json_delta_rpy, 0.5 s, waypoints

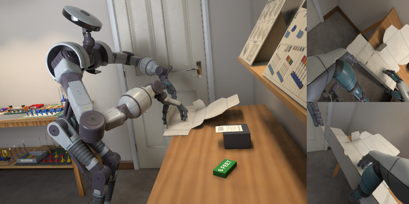R 616 -39 23, -3 3 -100, 85 53 -1, 99, tips 22 -2 153, 30 118 155, 6 117 153. L 543 261 109, -4 -95 -32, -49 -26 83, 119, tips 21 14 152, 30 -129 154, 6 -130 154. Base. Camera 872 -1488 495, -24 94 -23, 97 22 -13

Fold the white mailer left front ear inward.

{"right": {"position": {"x": -1.5, "y": -1.3, "z": -10.3}, "rotation": {"roll": -0.5, "pitch": 2.5, "yaw": -0.1}, "grip": 0.82, "thumb": {"thumb_x": 0.0, "thumb_y": 1.1, "thumb_z": 0.2}, "index": {"index_x": -0.1, "index_y": -0.4, "index_z": 0.0}, "middle": {"middle_x": -0.1, "middle_y": -0.6, "middle_z": 1.3}}, "left": {"position": {"x": 24.8, "y": -43.7, "z": -1.8}, "rotation": {"roll": 0.0, "pitch": 0.0, "yaw": -2.2}, "thumb": {"thumb_x": 0.0, "thumb_y": 0.0, "thumb_z": 0.1}, "index": {"index_x": 0.1, "index_y": -1.7, "index_z": -0.8}, "middle": {"middle_x": -0.1, "middle_y": -0.6, "middle_z": 0.1}}, "base": {"forward": 0.1, "left": 0.0, "turn_left": 0.0}}
